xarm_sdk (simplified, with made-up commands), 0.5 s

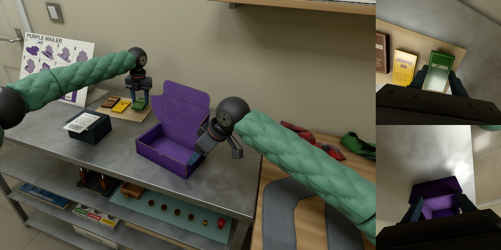R 763 -3 75, 10 41 -91, -97 23 0, 75. L 1037 372 42, 0 0 -100, 19 -98 0, 51. Base. Camera 242 -136 563, 78 26 -57, 35 -94 5
right.set_servo_cartesian([763.3, -2.7, 75.1, -180.0, 25.0, -103.4])
right.set_gripper_position(580)
left.set_servo_cartesian([1037.5, 371.5, 42.1, -180.0, -0.3, 11.0])
left.set_gripper_position(393)
base.move(0.0, 0.0, 0.0)

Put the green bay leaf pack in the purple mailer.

right.set_servo_cartesian([763.8, -1.8, 61.9, -179.9, 24.1, -103.4])
left.set_servo_cartesian([990.9, 353.4, 94.8, -180.0, 0.2, 22.9])
left.set_gripper_position(378)
base.move(-0.1, 0.0, 0.0)
